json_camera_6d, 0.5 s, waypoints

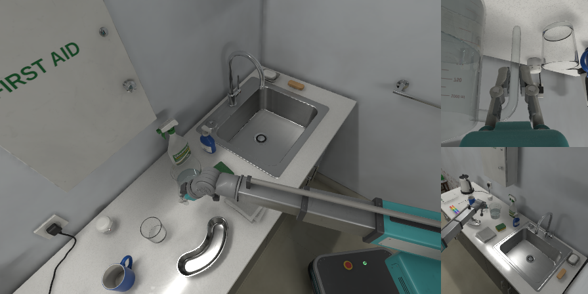R -144 191 894, -55 43 71, -4 84 -54, 11. Camera 1864, -10 -59 -80
{"arm": {"position": [-0.144, 0.191, 0.894], "rotation": [0.833, 0.325, 0.447, -0.039, 0.841, -0.539], "gripper": 0.011}}

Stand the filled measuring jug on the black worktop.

{"arm": {"position": [-0.148, 0.196, 0.890], "rotation": [0.834, 0.312, 0.455, -0.033, 0.851, -0.524], "gripper": 0.000}}
